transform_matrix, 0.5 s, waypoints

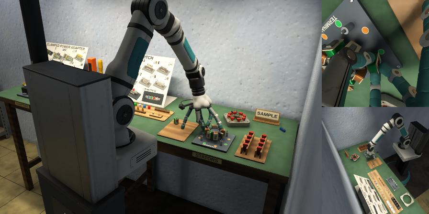R 538 -81 55, 0 -25 -97, 98 18 -5, 15, tips 0 -15 146, 96 -31 142, 7 11 145, -11 15 146, -89 -29 145. Base. Camera -477 -632 644, 72 57 -40, 62 -78 0
matrix: -0.190 0.982 -0.004 0.538 0.950 0.183 -0.253 -0.081 -0.247 -0.052 -0.968 0.055; gripper: 0.015; thumb: 0.000 -0.015 0.146; index: 0.096 -0.031 0.142; middle: 0.007 0.011 0.145; ring: -0.011 0.015 0.146; little: -0.089 -0.029 0.145
base: 0.000 0.000 0.000

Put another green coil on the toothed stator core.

matrix: -0.181 0.983 0.001 0.535 0.961 0.177 -0.211 -0.094 -0.208 -0.038 -0.977 0.057; gripper: 0.000; thumb: 0.000 -0.007 0.142; index: 0.093 -0.030 0.143; middle: 0.004 0.012 0.144; ring: -0.003 0.003 0.138; little: -0.090 -0.029 0.145
